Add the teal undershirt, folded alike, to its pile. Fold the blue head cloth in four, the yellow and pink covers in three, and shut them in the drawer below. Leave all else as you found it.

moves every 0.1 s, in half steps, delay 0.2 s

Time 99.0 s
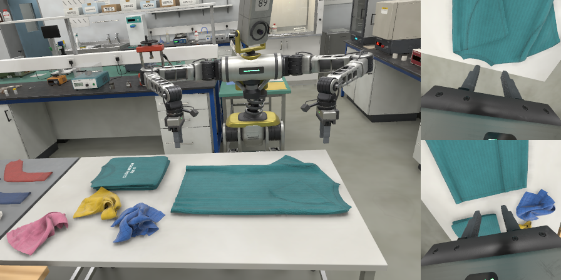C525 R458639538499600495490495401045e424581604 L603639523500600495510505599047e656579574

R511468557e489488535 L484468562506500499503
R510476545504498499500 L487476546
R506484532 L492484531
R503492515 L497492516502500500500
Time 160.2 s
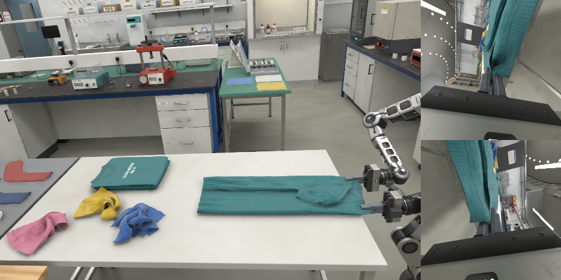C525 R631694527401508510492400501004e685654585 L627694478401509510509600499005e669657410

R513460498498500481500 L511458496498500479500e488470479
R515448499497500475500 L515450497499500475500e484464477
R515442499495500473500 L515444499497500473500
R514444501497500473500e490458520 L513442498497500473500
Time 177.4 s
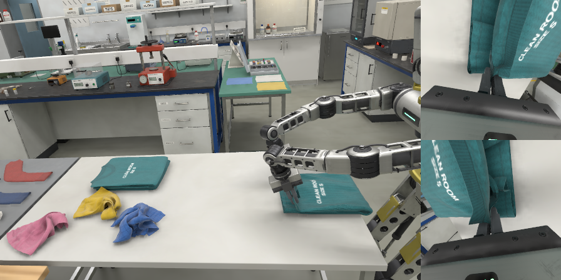C525 R572687534537593496408537509004e617622564 L567687485537593497592463491005e604622443

hold
hold
hold
hold
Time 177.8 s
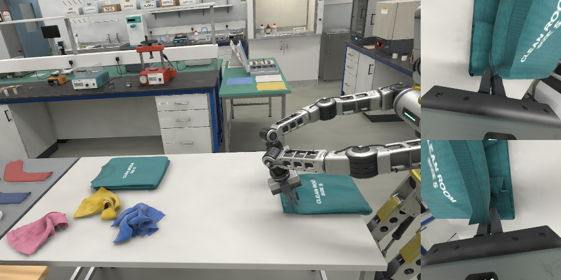C525 R571688534537593496408537509004e617624562 L567688485537593496592462491005e604624446

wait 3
R500500500500500500540 L500500500500500500540
R500500500500500500540 L500500500500500500540
R500500500500500498534 L500500500500500500540
L500500500500500500540
R502500500500500500500 L500500500500500500540
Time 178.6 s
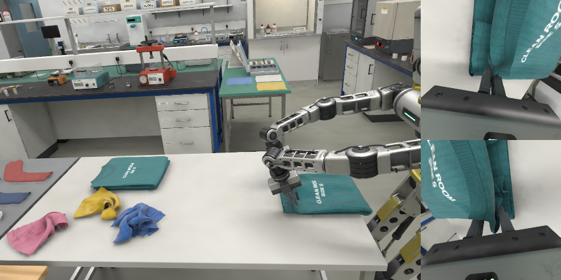C525 R571688534537593496408537509048e617624562 L567688485537593496592463491005e604623446

R502500500 L500500500500500500540
L500500500500500500521
hold
hold
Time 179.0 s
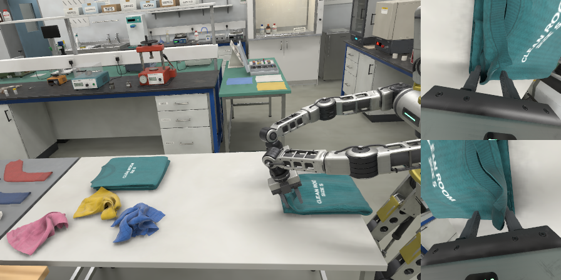C525 R572688534537593496408537509050e617624563 L567688485537593496592463491045e604623446

hold
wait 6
R487498502500500508500 L487498502501500506500
R473494501501500516500 L475494503501500516500
R458492504503500525500e499478514 L460490505503500527500e497478483
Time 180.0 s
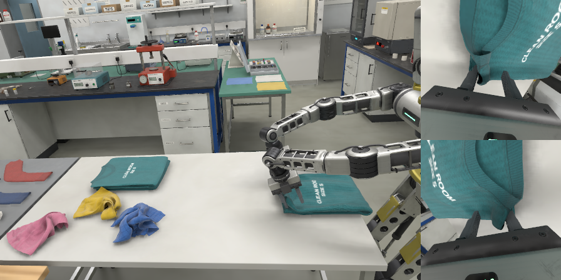C525 R571688534537593496408537509050e617624562 L566688485537593496592463491050e604623446

R450490505504500531500 L450488505504500533500e496474477
R446488506503500535500 L446488506503500535500e498478479
R444490505503500537500 L446490506503500535500
R442490507505500538500 L442490505503500535500
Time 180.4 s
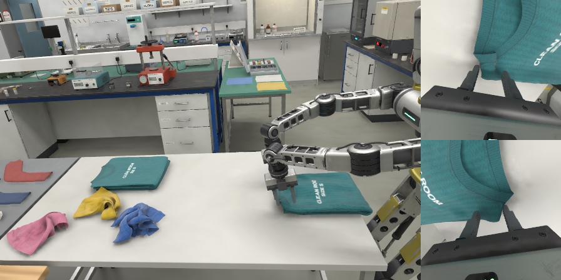C525 R562686535518598498402518509050e617620565 L557686486517599498598483490050e603620443

R442488505505500536500 L442490505503498535500
R452486505503500535500 L452486505503500535500
R467478504502500531500 L467478502504500533500
R485454505502500523500 L482452499504500523500
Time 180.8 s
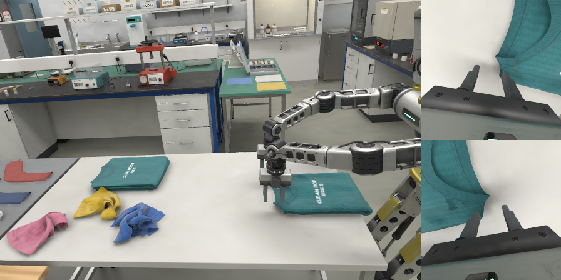C525 R550684536491600502401490510050e617617569 L545684487491600501599509491050e603617440

R495430505502500513500e509456526 L493430495502500513500e503456474
R501418506501500506500e508450520 L500418490e504452478
R507418507500500502500e509454518 L506418489500500502500e506456481
R517426507498500498500 L514426489500500498500e506462481
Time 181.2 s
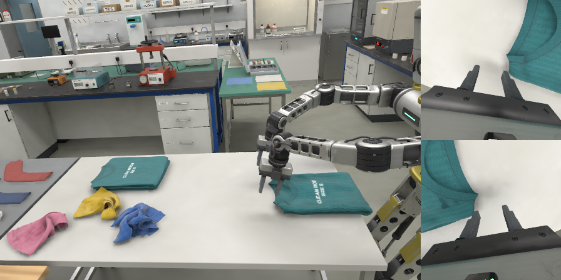C525 R547672537476597503403476509050e619611575 L542672486476597502597524491050e604611433

R527434505499500494500 L527434489499500494500e508466479
R542440504500500492500 L540440485500500492500e509466473
R554442504500500492500 L552442484500500492500
R568446505500500492500 L565446482499500494500
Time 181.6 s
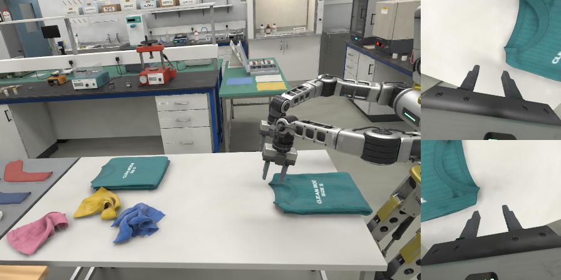C525 R551657538478597502403478509050e621602579 L546657484478598502597522491050e605602429

R575450502499500494500 L575452482500500492500
R577460503499500494500 L575460482500500492500
R571468502499500494500 L570468485497500493500
R557478501499500494500e522482525 L555478488499500496500
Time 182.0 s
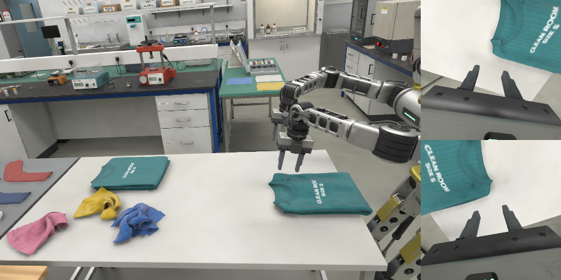C525 R566645539482598502402482510050e626596587 L560645480483599502598517490050e608596420

R540486502 L540486492499500496500
R522494500501500496500 L522494494e508490489
L506498499500500498500
hold
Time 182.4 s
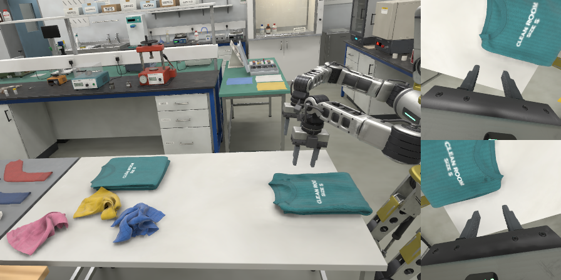C525 R577641540486599502402486510050e632592594 L571641477486599501599514490050e612593413

hold
hold
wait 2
R500502500
hold
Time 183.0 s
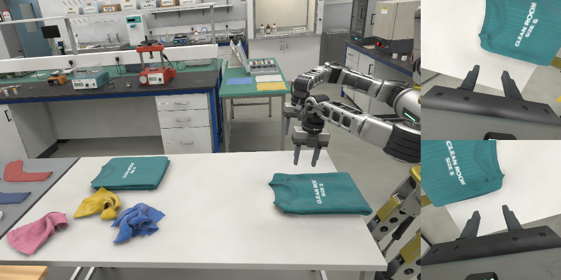C525 R577641540486599502401486510050e631592593 L571641477486599501599514490050e612592413

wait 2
B496500500
B486500500
B471500500
B457500500
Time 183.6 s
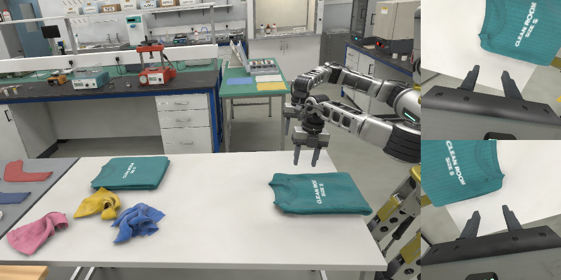C525 R578641540486599502401486510050e632592593 L571641477486599501599514490050e612592413

B447500500
B442500500
B442500500
B446500500
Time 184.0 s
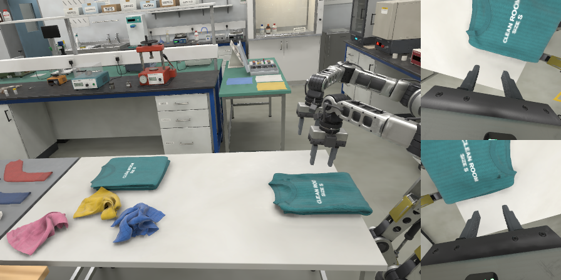C525 R597641537486599502401486510050e655592591 L591641475486599501599514490050e635592410

B454500500
B466500500
B481500500
hold
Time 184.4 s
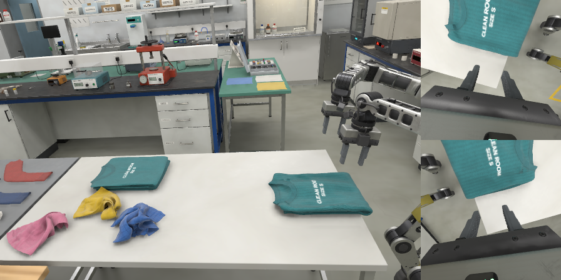C525 R620641535486599502401486510050e675592589 L614641473486599501599514490050e655592408

hold
hold
hold
hold
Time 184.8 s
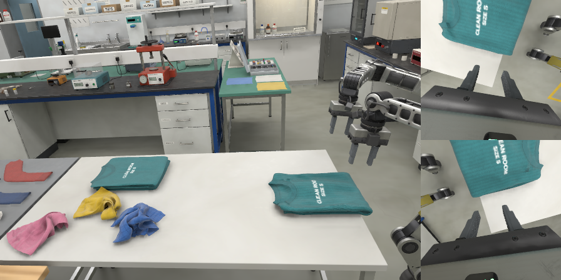C525 R622641535486599502401486510050e676592589 L616641473486599501599514490050e657592408

hold
R509510498501500506503 L510510502501500506503
R520520494501500515506 L522520504501500515506
R532532492502500523500 L533532506502500523500
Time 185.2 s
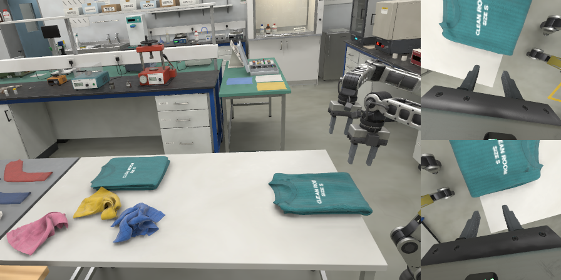C525 R622641535486599502401486510050e676592589 L616641473486599501599514490050e657592408

R539540489503500529504 L539540508503500529504
R541544488504500533500 L541546508504500533500
R539544487504500533503 L541546510504500533504
R535544486502500533500 L539544510504500531500
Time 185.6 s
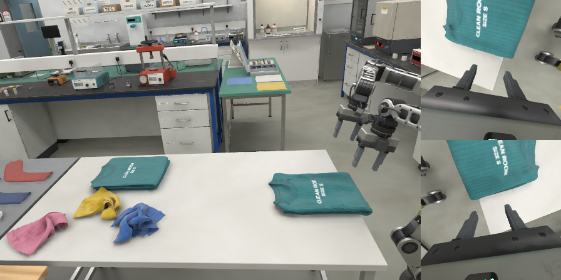C525 R628648533471596503405471509060e680594594 L622647474471596502595529491060e658594403

R533546488502500531504 L535544509502500531503
R531546490504500531500 L531546508502500533500
R526544491504500533504 L529544508504500533504
R522542492504500533500 L525544507504500531500
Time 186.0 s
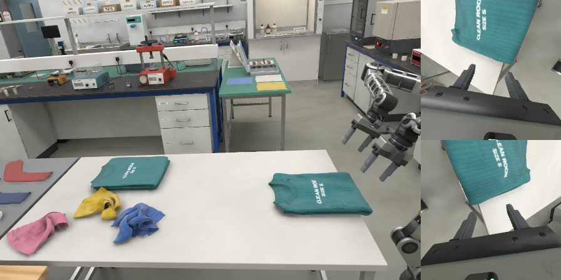C525 R637659530446584506416446508067e680600596 L632658476446584505583554492067e657599403

R520542492504500533503e472538474 L521544506504500533504e476538538
R518542491504500533500 L519544506504500533500
R518542489502500533503 L519542508504500533500
R516544491502500533500 L519542508504500533500
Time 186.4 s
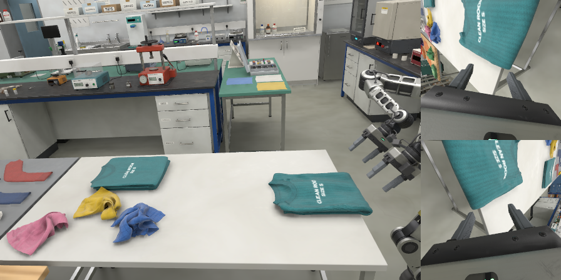C525 R641667529429570508430429507074e676606593 L636667477429570507570571493075e654605409

R516542491503500535504 L519542508503500535506
R514542491503500535500e482576456 L517542507503500535500
R512542492504500533503e499586465 L513542507504502533503e504582544
R509542496504500533500e511588476 L511542508504502533500e530620492
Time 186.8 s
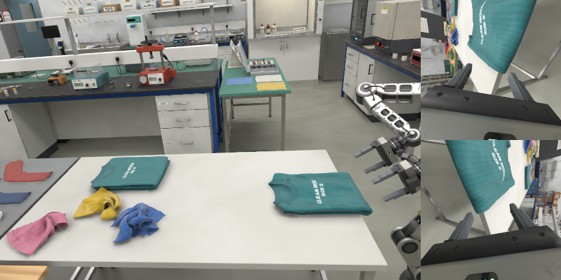C525 R646677526412547509453412505081e670624582 L641677479412547508547588496081e650622424

R507544495504498533500e518584479 L507544503504500533500e557642456
R494546497504498533500e527578487 L494548497502498533500e559616458
R482546500503500529500e531570496 L480546500502500531500e547576477
R464536505502500523500e529546506 L463534503502502523500e532544484
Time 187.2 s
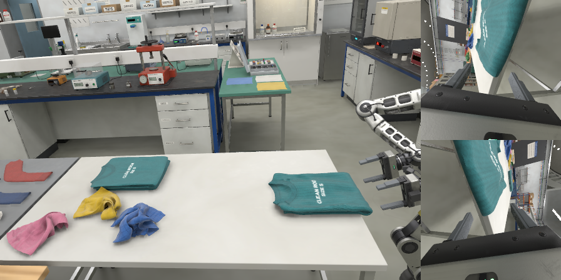C525 R647686525404527510473404503084e672638578 L643686480404527510527596498084e656642422

R452522505501500515500e522526512 L452522505501502515500e520522483
R448510504501500506500e515512515 L448512504500500508500e513510484
R450504505e513504517 L450504505e509506483
R460502505e509500516 L460500505e507502485
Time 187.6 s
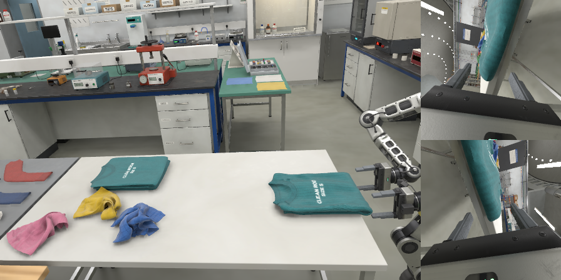C525 R641693526401510510490400501084e678649578 L636693480401510510510600499084e663654417

R471500503e506500511 L471500503e504500489
R483498503 L484500501
hold
R500500500
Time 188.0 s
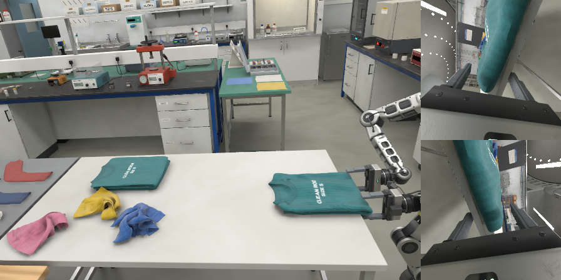C525 R631694527401509510491400501084e680649581 L627694481401508510508600499084e665655415

hold
R500500498500500500460 L500500500500500500460
R500500498500500500460 L500500500500500500460
R500500500500500500467e509508506 L500500500500500500460
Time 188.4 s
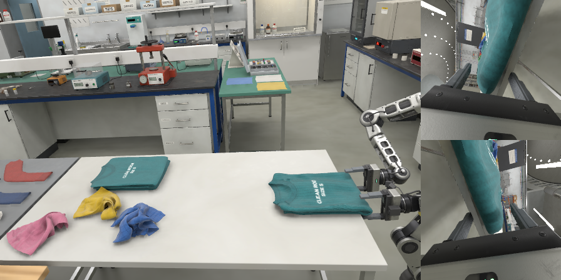C525 R631694527401509510491400501079e680649581 L627694481401509510509600499084e665655415

R500500500 L502500502500500500480
hold
L500500500
hold
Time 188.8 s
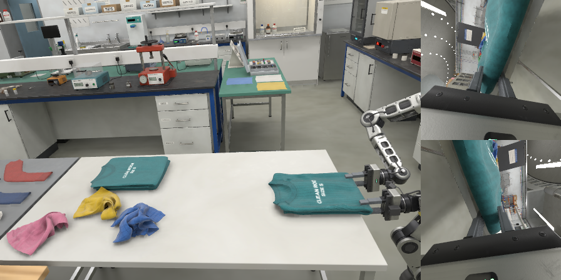C525 R631694527401509510491400501030e681651582 L627694481401509510508600499030e665655415

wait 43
R500500500500500500490 L500500500500500500490
R500500500500500500490 L500500500500500500490
R500500500500500500490 L500500500500500500490
R500500500500500500490 L500500500500500500490
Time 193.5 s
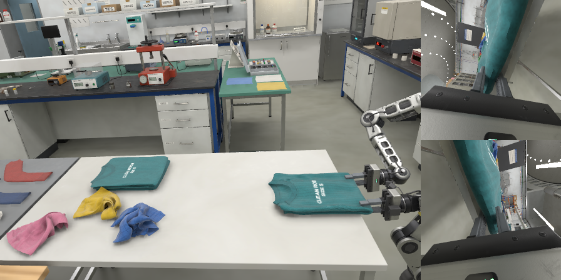C525 R631694527401509510491400501020e681650582 L627694481401509510508600499021e665655415

R500500500500500500494 L500500500500500500494
R500500500500500500494 L500500500500500500494
hold
hold
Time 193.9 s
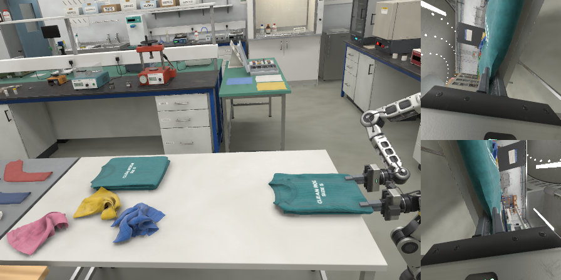C525 R631694527401509510491400501008e681650582 L627694481401508510508600499008e665655415

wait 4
R498486500501500496500e508498514 L498486500499500494500
R496470501500500492500e513492527 L496470501500500490500
R493452503499500485500 L494452501499500484500
R491440502498500481500 L492440500498500479500
R489432502498500479500 L488432500498500479500
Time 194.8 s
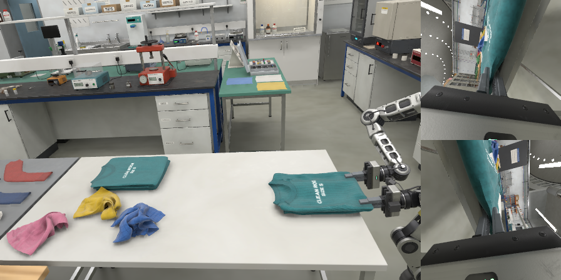C525 R631690527401514510486401501008e682650585 L626690482401514510514599499008e664653413

R487432502498498479500 L488432500498500479500
R487434502498498479500e490446520 L488434500498500479500e483450484
R487434502498500479500e489446516 L485434501498500479500
R485434501498502479500e489448514 L485432501498500479500
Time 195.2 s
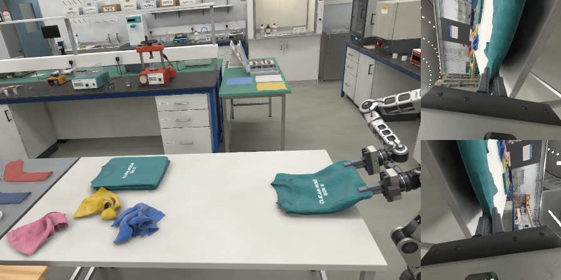C525 R628674527405530509470405503008e681638592 L624674482405531510531595497008e660641408

R485434501498502479500e490450510 L485434501498500479500
R485434501498500479500e492448509 L485434501498500479500
R485434501498500479500 L485434501498498479500
R487432502498500479500 L487432502498498479500
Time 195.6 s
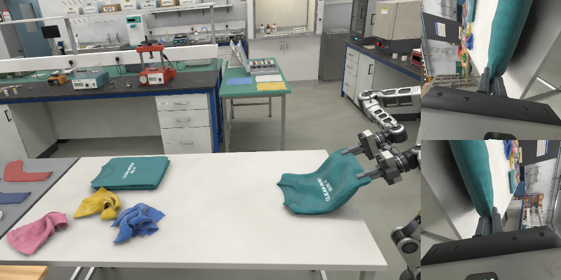C525 R625661527410543509457410504008e679629594 L621661482410544509543590496008e657633406

R487434502498500479500 L487434502498500479500
R487434502498500479500e494440499 L487434502498500479500
R489434502498500479500 L487432502498500479500
R490430500498500481500 L490432500498500481500
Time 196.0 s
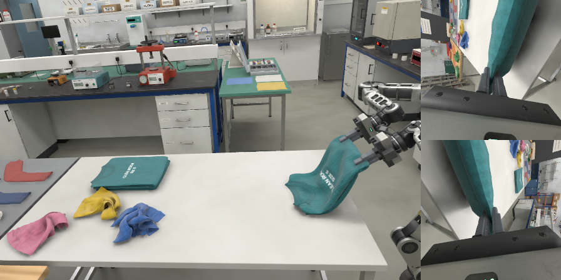C525 R622647528418556508444417505008e678619595 L618646482418557508557582495008e655623406

R492432500497500483500 L492432500499500484500
R490432500499500485500 L492432500499500485500
R491432502499500485500 L490430500499500485500
R491430502499500484500e497454485 L490430500499500485500
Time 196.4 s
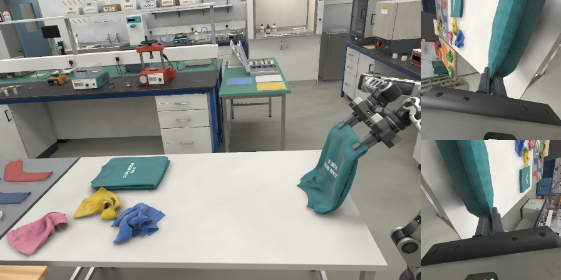C525 R620632528426567507434425506008e677608594 L616632482426567508567574494008e653614408

R491430502499500484500e497454483 L491430502499500485500e499440514
R492430500499500485500e496458479 L492430500497500485500e506422509
R492432500499500485500 L492430500499500485500e513420509
R494438501498500487500 L494438501499500485500e510440512
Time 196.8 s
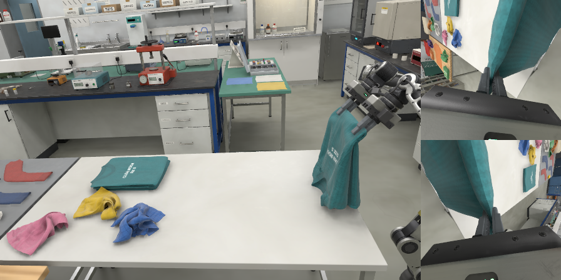C525 R618617528434575506425434507008e676599591 L614616483434575507575566493008e653604412

R494444501498502489500 L496446501498500487500e509452514
R496458501500502492500 L496458499500500492500e510462510
R498472502499500494500 L498470500499500494500e509472506
R500486500 L498486500e506484503
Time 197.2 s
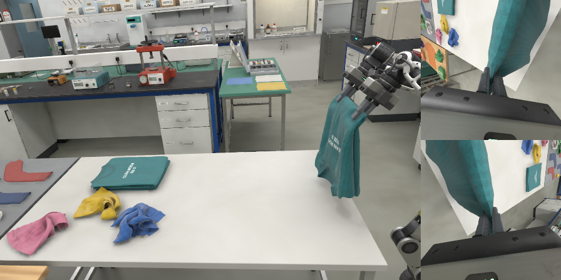C525 R617603528441581506420441508008e675590585 L612603483442581506581558492008e655588415

hold
R500500500 L500500500
hold
hold
